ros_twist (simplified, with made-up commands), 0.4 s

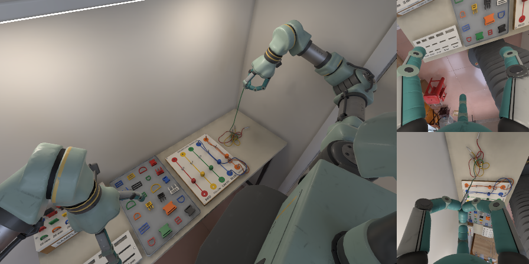R 409 -512 1102, 36 8 -93, -64 75 -19, 3, tips 0 -12 132, 5 4 132, -9 6 132. L 405 171 1071, 0 0 -100, 0 -100 0, 142, tips 0 82 147, 71 -41 147, -71 -41 147. Base. Camera 159 149 1537, 43 -54 -73, -78 -62 -1

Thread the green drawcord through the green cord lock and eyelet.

right_twist: {linear: {x: 0.000, y: 0.001, z: 0.003}, angular: {x: 0.00, y: 0.00, z: 0.00}}
right_gripper: {position: 0.000}
right_thumb: {thumb_x: 0.000, thumb_y: 0.000, thumb_z: 0.000}
right_index: {index_x: 0.000, index_y: 0.000, index_z: 0.000}
right_middle: {middle_x: 0.000, middle_y: 0.000, middle_z: 0.000}
left_twist: {linear: {x: 0.000, y: 0.000, z: 0.000}, angular: {x: 0.00, y: 0.00, z: 0.00}}
left_gripper: {position: 0.142}
left_thumb: {thumb_x: 0.000, thumb_y: 0.000, thumb_z: 0.000}
left_index: {index_x: 0.000, index_y: 0.000, index_z: 0.000}
left_middle: {middle_x: 0.000, middle_y: 0.000, middle_z: 0.000}
cmd_vel: {linear: {x: 0.000, y: 0.000}, angular: {z: 0.000}}
